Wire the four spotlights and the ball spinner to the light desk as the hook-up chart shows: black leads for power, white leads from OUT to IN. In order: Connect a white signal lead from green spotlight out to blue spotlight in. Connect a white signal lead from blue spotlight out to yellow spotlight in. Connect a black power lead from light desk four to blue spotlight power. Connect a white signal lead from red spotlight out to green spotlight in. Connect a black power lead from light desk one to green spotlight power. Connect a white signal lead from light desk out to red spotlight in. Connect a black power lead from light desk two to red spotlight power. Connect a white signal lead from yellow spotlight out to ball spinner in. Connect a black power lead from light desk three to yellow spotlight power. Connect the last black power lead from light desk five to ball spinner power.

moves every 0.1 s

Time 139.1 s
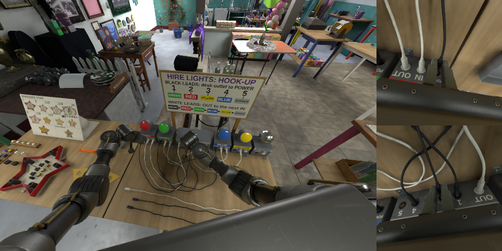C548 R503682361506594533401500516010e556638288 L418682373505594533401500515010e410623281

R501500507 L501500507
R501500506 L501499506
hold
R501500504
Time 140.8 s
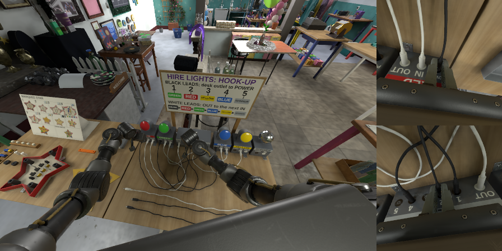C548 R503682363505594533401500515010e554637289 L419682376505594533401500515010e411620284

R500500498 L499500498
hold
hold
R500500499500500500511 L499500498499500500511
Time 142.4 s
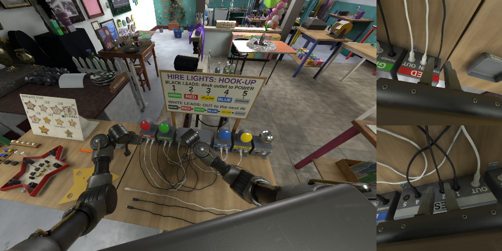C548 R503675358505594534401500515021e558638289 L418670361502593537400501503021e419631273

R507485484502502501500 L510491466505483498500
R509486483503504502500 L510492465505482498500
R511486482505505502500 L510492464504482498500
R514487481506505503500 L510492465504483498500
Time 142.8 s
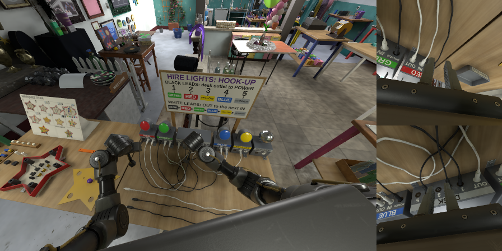C548 R507669351505592538402497521021e567638288 L421666347494590543403505478021e430640257

R516487480506506503500 L511492465505482498500
R517488480506507504500 L511492465505482498500
R516487481507507504500 L510492465505483498500e494508466
R515488481507507503500 L509492465505483498500e491506469
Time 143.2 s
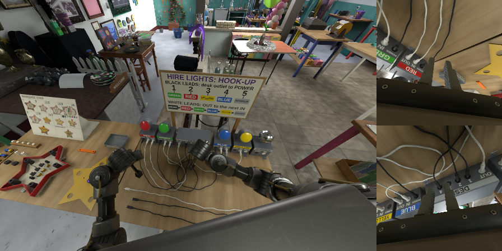C548 R514663342504588547405489529021e582634290 L426662332485587547412510454021e430645241

R515489482506507503500 L509492465505482498500e489504471
R513491486504505503500 L509493467504483498500
R510492489503504502500 L509494470504485498500
R507495491503503501500 L507496477503489499500
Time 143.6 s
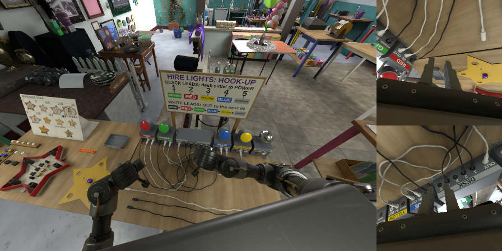C548 R519659336505584553408483536021e592628295 L429659317475584548426516434021e426646230

R504497495502502501500 L504497486502493499500
R502498498 L501499494
L500500499500499500500
hold
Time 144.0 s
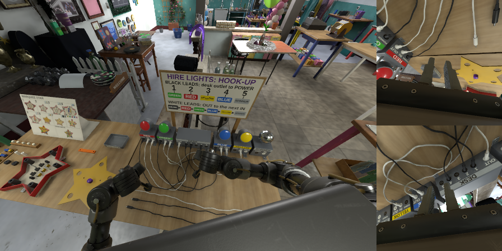C548 R521658334505583555409481537021e594627296 L430658313473583548431518430021e425646228

L500500500
hold
B500500495
B500500484
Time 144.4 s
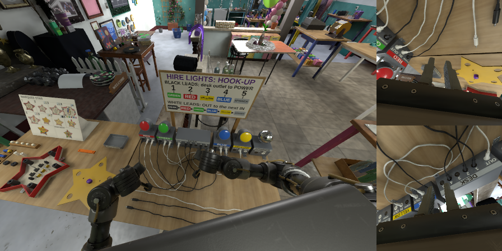C548 R521658334505583555409481537021e594627296 L430658313473583548431518430021e425646227

B500500471
B500500460
R502500500 L502500500 B500500451
B500500442
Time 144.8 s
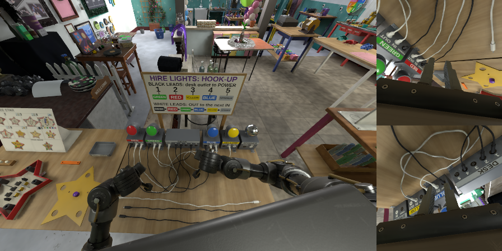C548 R521658334505584555409481537021e592627297 L431658313473583548431518430021e425646226

L501499501 B500500435
B500500428
R501500500 B500500425
B500500421
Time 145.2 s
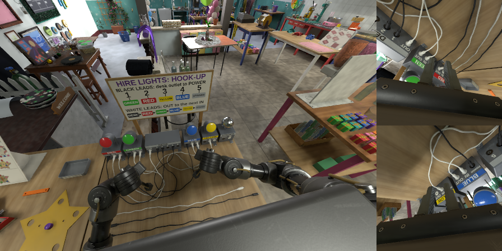C548 R521658334505584555409481537021e592627298 L431658313473583548431518430021e425646226

B500500421
B500500422
B500500425
B500500429
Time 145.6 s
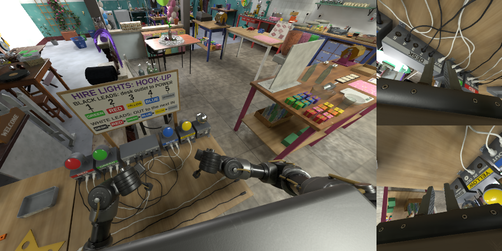C548 R521658334505584555409481537021e592627298 L431658314473583548431518430021e425646226

B500500437
B500500445
L499500499 B500500454
R499500500 B500500464
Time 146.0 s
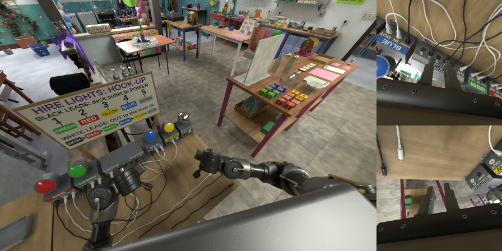C548 R521658334505584555409481537021e593627296 L430658313472583548431518430021e425646227

B500500474
B500500487
R498500500 L499500499
hold
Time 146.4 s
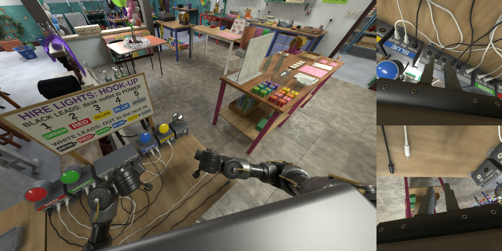C548 R521658334505584555409481537021e594627295 L430658313473583548431518430021e425646228

hold
hold
L500500500
hold
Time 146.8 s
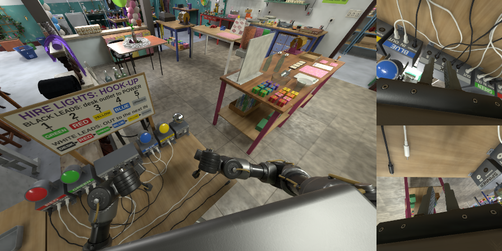C548 R521658334505584555409481537021e594627295 L430658313473583548431518430021e425646228

hold
R500501499 L497501494500498500500
R500502499500501500500 L493503487499495499500
R501503498499502500500 L487505476498490498500
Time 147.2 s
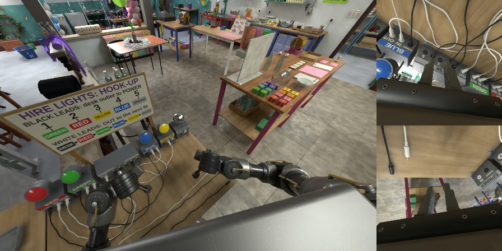C548 R521659334505584555409481538021e594627295 L428659309471584546435518426021e425646225

R502504497499503500500 L482507466498486498500
R502505496498504500500 L479509459498484498500
R502506496498505500500 L478509458498483497500
R503509495498506500500 L477510457497482497500
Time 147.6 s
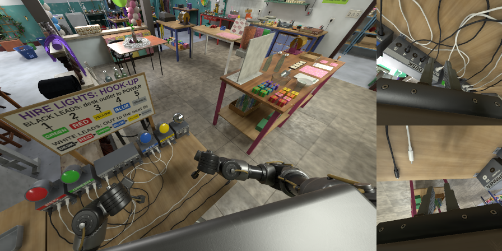C548 R522662333509585552412482544021e593628294 L419663292465587535456518412021e423645211

R504511495497506500500 L478510457497482498500e502494465
R504511494497507501500 L478510457497482498500e502492464
R504511493497507501500 L478509457497482497500
R504511494497507500500 L478509457497482497500
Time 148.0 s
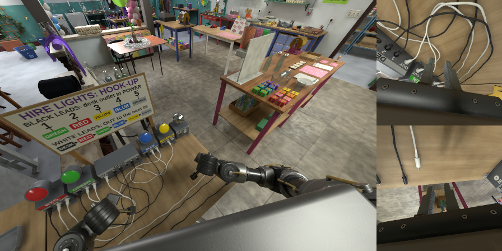C548 R523667330513587547417484554021e592630292 L409667274461590521481515403021e424642195

R504511494497507500500 L479509456497483498500
R504511493497507500500 L479509457497483498500
R504511493497507500500 L479509457497482498500
R504511494497508501500 L479509457497482497500
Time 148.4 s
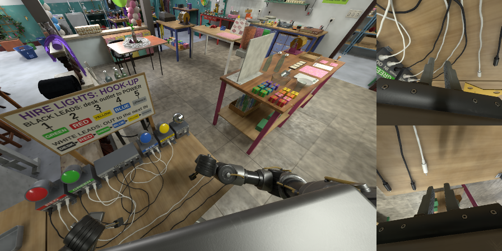C548 R525671327518589541424486563021e591632289 L400671255461592507508511401021e425636180

R504511494497507501500 L480509457497483497500
R504511494497507500500 L480510456497482498500
R503510494497507500500 L479509456497482498500
R502509495498506500500 L479509458497483498500
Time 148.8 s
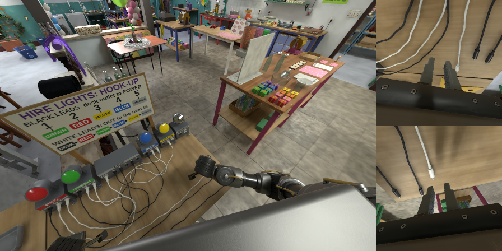C548 R527676325521591535431489571021e590634286 L391675236465593493534506406021e431629168

R502508496498505500500 L480509458497483498500
R502507497498504500500 L481508460497483498500
R502505497499503500500 L483507464498485498500
R502504498499502500500 L487505473498489499500
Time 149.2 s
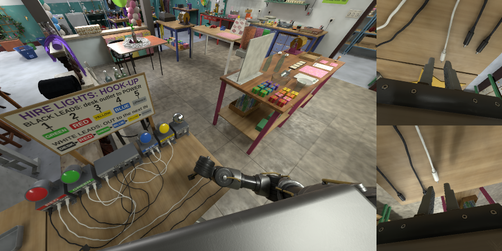C548 R527679323523592532435490575021e589635285 L384678221471594483554501416021e442627166

L492503482499493499500
R500501499500501500500 L495502492
L498501498499499500500
hold
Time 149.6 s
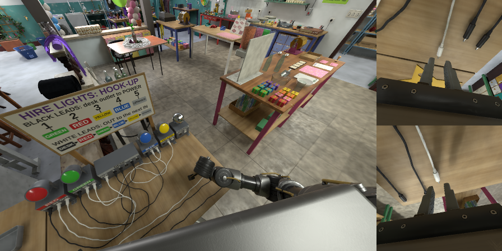C548 R528679323523592531436490576021e589635284 L381679216473594480559500419021e445627167

hold
R500506500497499499500 L500506500
R500514501494499498500 L500513500
R500519500493499498500 L500518500
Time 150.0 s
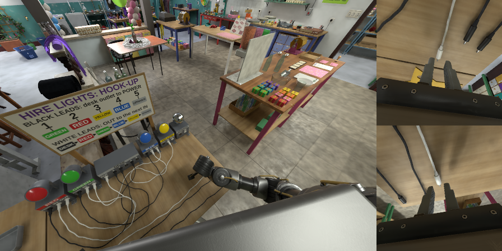C548 R527683323525593526435496576021e587636282 L381683216473594479559500419021e443627166

R499519500494499498500 L500520501501500500500
R500517499 L500517501
R500513500 L501513500
R500509500 L501508500
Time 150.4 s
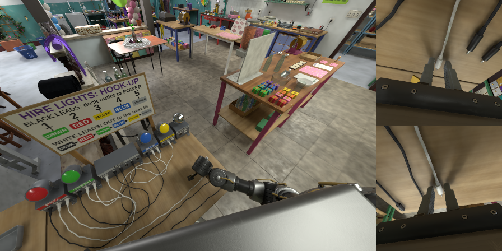C548 R528690323526594522434500575021e584639279 L382690216473594480559500419021e438625163

R500505500 L501505501
hold
hold
R500500500500500500479 L500500500500500500479
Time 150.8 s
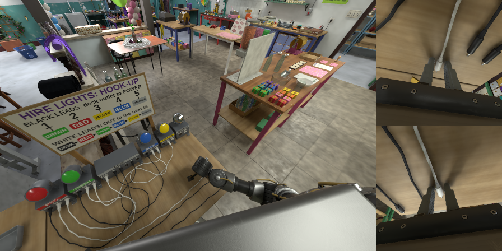C548 R528691323526594523434500575021e583639278 L382691217473594480559500419021e437625163

hold
hold
hold
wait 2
R500497500 L500496500
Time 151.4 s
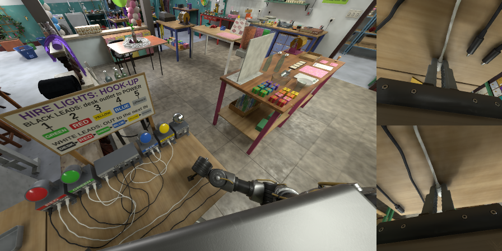C548 R528691323526594523434500575010e583639278 L382691217473594480559500419010e437625163

R500494500 L501491501
R499490500 L502485505500502501500
R498486502500499500500 L504481512500505501500e503503503
R494484506500497500500 L507481523501509500500e498506507
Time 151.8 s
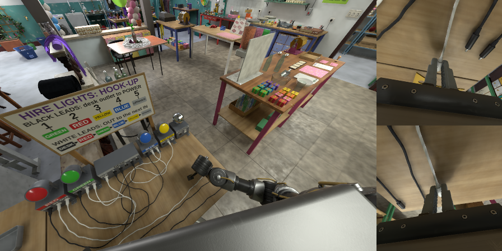C548 R527687323526594523434500575010e583638279 L382685219471594481556501417010e438625163

R489483511500494500500 L511485536502513500500e488509510
R484484517500491500500 L511487544501516500500e477511513
R480486521500489501500 L512489549502518499500e480515521
R478488525500487501500 L514490550502518499500e484516525
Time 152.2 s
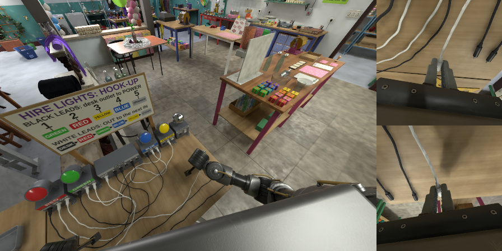C548 R521680330522594526425499566010e578638283 L387679237468594490536503407010e431630169

R477488526501486501500 L515490550502519500500e487517529
R477488526501486501500 L515489550503519500500
R478487526501486501500 L515490550503518500500
R477488526501486501500 L515490550502518500500
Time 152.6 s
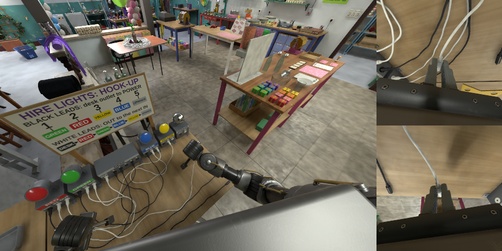C548 R511675341515594530413498549010e569638287 L394674258467594503509506401010e426637183

R476488526501486501500 L514489550502519500500
R476487526501486501500 L515489549502519500500
R477487526500486501500 L515489549502518500500
R478488526500486501500 L515489549502518500500
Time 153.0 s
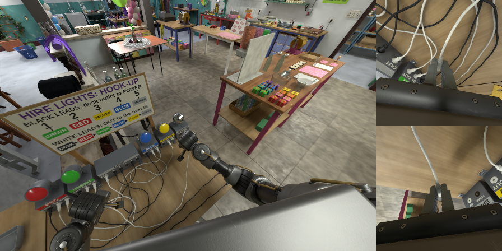C548 R501669353507594533405497530010e558637290 L401670279468594514481508402010e424643200

R478489525501486501500 L516489550503518500500
R483490523501486501500 L519491548503517500500
R489492521501486501500 L523492546502516499500
R497495518500487501500 L529495542502513499500
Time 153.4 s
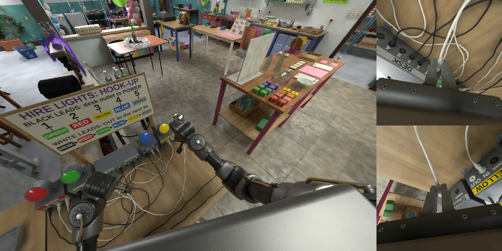C548 R494665363499594534401496509010e548635292 L409666300474593524457511410010e426646217

R503497516500487501500 L536497540502511499500
R507499515500486501500 L539499537502509499500
R508500515501486501500 L542500537502508498500
R508500514500486501500 L542500537502508498500e510497535
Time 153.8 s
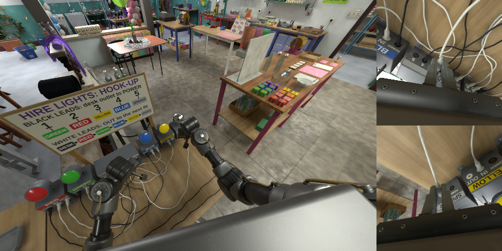C548 R496665370490594533401494488010e543635290 L425665317479593530445514418010e426646233

R509500514500486500500 L542500537502508498500e511496535
R509499514500486501500 L542500537502508498500e508494535
R509499514500487501500 L542500537502508498500e507492536
R509500513500487501500 L542500537502508497500e507490536
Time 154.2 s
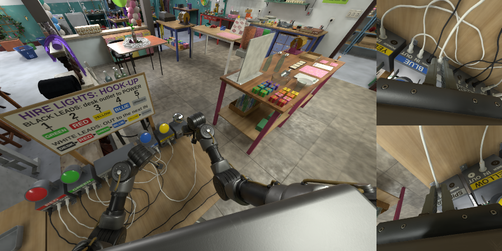C548 R500665376482594529406492468010e538634291 L443665333484592535436517425010e429643248

R509500513500487500500 L541500537501508497500
R509500513500487500500 L542500536501508498500
R508501513500487501500 L543499537502508498500
R505506512500489501500 L542499537502508498500
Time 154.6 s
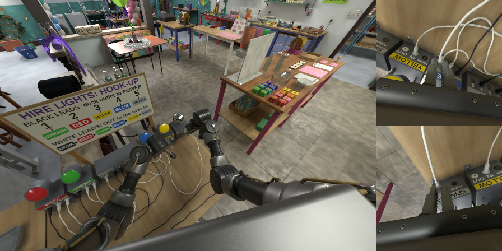C548 R503665381476594525414491450010e534631295 L462665349491592538428520434010e433637265

R502511510500491500500 L541501536502508498500
R499517508500494500500 L536506533502507498500
R497522505500497500500 L528512529502505498500
R493525505 L517522522501504498500
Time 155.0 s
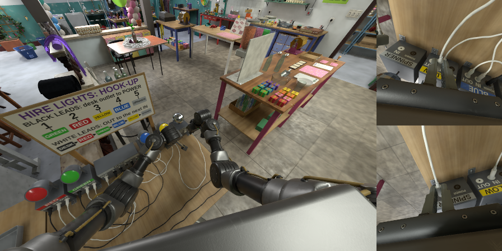C548 R503672385473594522419491441010e536629298 L477668363496591541422523442010e436628279

R492524505 L507530517
R493519504 L499531513
R494514504 L496527511
R496508503 L495518507
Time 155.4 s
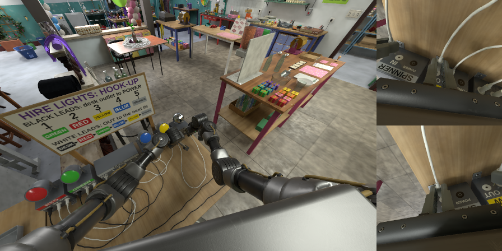C548 R500681387473594522419491441010e538628301 L478680370498591541421523443010e436623285

R498504502 L497509504
R499501501 L498503502
hold
hold
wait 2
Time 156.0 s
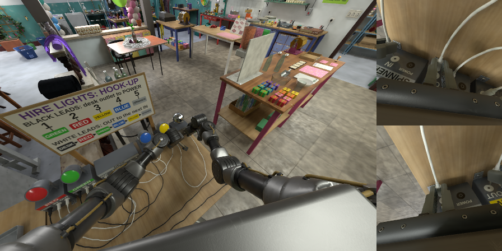C548 R499682388473594523419491441010e538627302 L477682371498591541421524443010e436623286

hold
R500499499
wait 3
R498500502 L498500502
R496500504 L496499505
R496500505 L495499506500500499500
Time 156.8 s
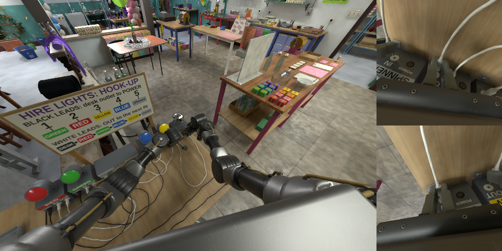C548 R498682389473594523419491441010e537626303 L476682372498591541421524443010e435622286

R496500505 L496500506e498495506
R496500506 L496500505
R496499505 L496500505
R498499503
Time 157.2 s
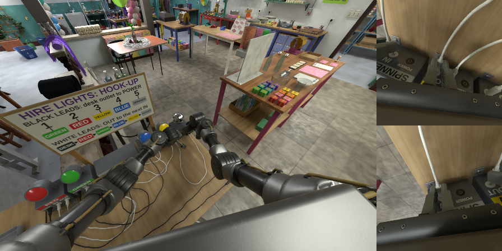C548 R497682391473594522419491442010e537624306 L475682374499591541421525443010e435620288

hold
hold
R495500506 L496500506
R492500510 L492500510
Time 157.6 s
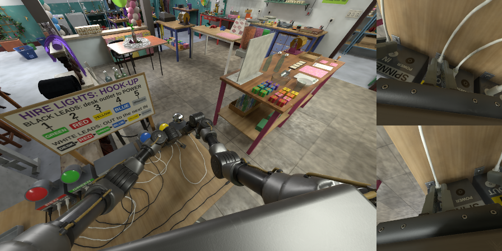C548 R496682392474594522419491442010e536623307 L474682375499591541421524443010e435620289

R491500512 L491500512
R491499512 L491500513
R492500512 L491500512
R494500508 L494500509
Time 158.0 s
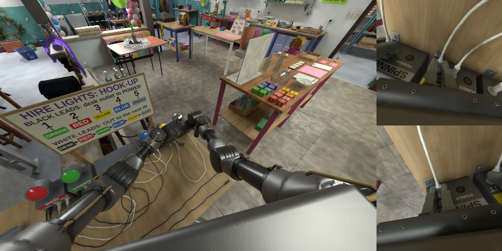C548 R494682394474594521420491441010e535620312 L472682378500592539421524443010e435618292

R496499506 L496500506
R498499502 L498500502
R500499500502500501500 L500500500
R501499498 L501500498
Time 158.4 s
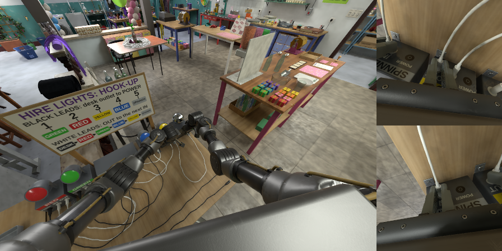C548 R496682392474594522419491441010e536622308 L473682376499592540421524443010e435619289

R501499498 L501500498
hold
R501499498 L501500498
hold
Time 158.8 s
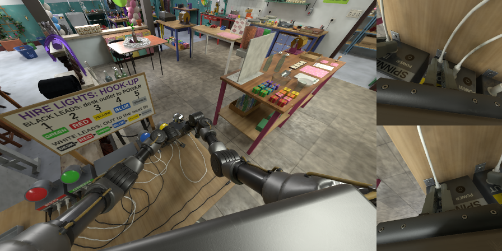C548 R496682392473594523419491441010e536622307 L474682376499591541421525443010e435619289

R501499498500500500511 L501500498499500500511
L501500499
R501499499 L501500499500500500500
L500499500
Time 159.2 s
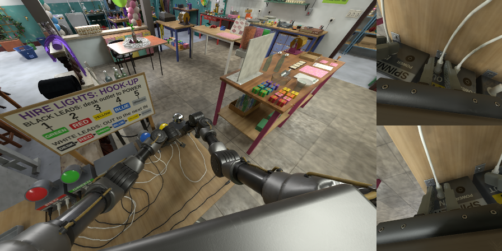C548 R496682392473594523419491441021e536623308 L474682376499591541421524443021e435619290

R498500501
R499499500 L499498499
R501496498 L500494496
R505491495 L502488491
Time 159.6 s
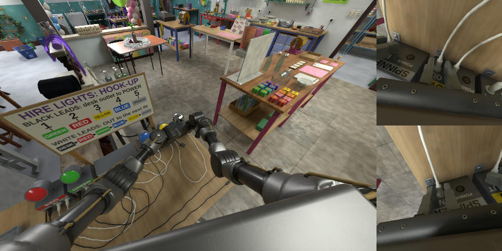C548 R496681392473594523419491441021e536623307 L474680375499591541421524443021e435620288

R507487494 L503483486
R509483492 L502481480500498500500
R512482490500501500500 L499482473500496500500
R515484486500504500500 L493488465500493501500
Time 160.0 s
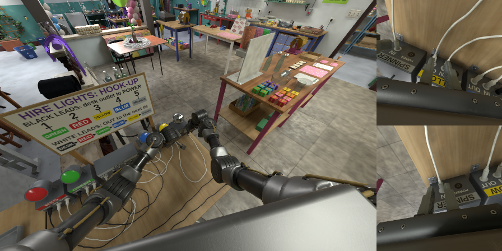C548 R501674388474594523419491442021e536626302 L474673365497591541424525440021e433626281

R518486482500507499500 L486495457500489501500
R518490479500510499500 L482500452501487501500
R517493478500513498500 L479502450501486501500
R517495477500515498500 L478503450501486501500
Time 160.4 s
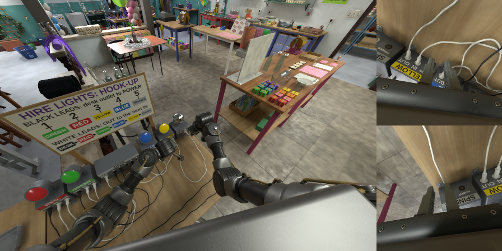C548 R508669379480594528410493457021e538633292 L466672345489590541436525427021e426636266

R518496477500515498500 L478504450500485500500
R518497477500515498500 L479504450500485500500e478510467
R518496476500515499500 L479504450500486501500e477507469
R518496476500515499500 L479503450501486501500e475504471
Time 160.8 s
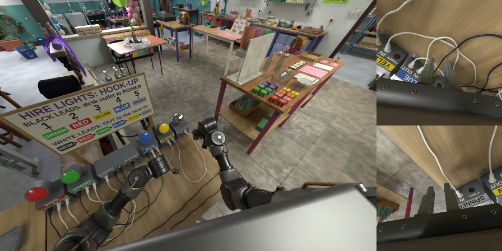C548 R516668369488594532403495478021e546639283 L456673324480590539453526416021e415640252

R518496476500515498500 L479503449501485501500
R518496477500515498500 L479504450500485501500
R518496477500515498500 L478504449500485501500
R518497477500515498500 L478504449500486501500
